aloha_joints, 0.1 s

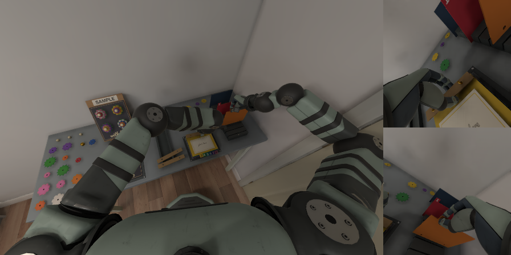R joints 67 64 121 113 65 26 -49, 526 -249 180, 7 21 -98, 100 -1 7, 0, tips 13 35 104, 14 44 105, 6 38 53, -8 36 47. L joints 94 -22 59 66 69 14 15, 490 -96 46, -11 -1 -99, -96 -25 11, 19, tips 12 -22 105, 20 -53 106, 6 -54 106, -9 -34 52. Torso joints 765. Base. Head -6 57. Camera 124 -10 684, 53 -5 -84, -10 -99 0
[1.633, -0.379, 1.024, 1.152, 1.211, 0.241, 0.257, 0.23, 0.012, -0.022, 0.105, 0.020, -0.053, 0.106, 0.006, -0.054, 0.106, -0.009, -0.034, 0.052, 1.172, 1.113, 2.117, 1.980, 1.135, 0.459, -0.856, 0.00, 0.013, 0.035, 0.104, 0.014, 0.044, 0.105, 0.006, 0.038, 0.053, -0.008, 0.036, 0.047, 0.765, 0.000, 0.000, 0.000, -0.101, 1.002]

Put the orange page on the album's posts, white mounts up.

[1.631, -0.377, 1.024, 1.147, 1.208, 0.235, 0.249, 0.25, 0.012, -0.022, 0.105, 0.020, -0.054, 0.105, 0.006, -0.056, 0.106, -0.009, -0.034, 0.053, 1.149, 1.143, 2.120, 2.037, 1.084, 0.492, -0.854, 0.00, 0.014, 0.045, 0.100, 0.016, 0.034, 0.101, 0.006, 0.038, 0.053, -0.008, 0.036, 0.047, 0.765, 0.000, 0.000, 0.000, -0.101, 1.001]
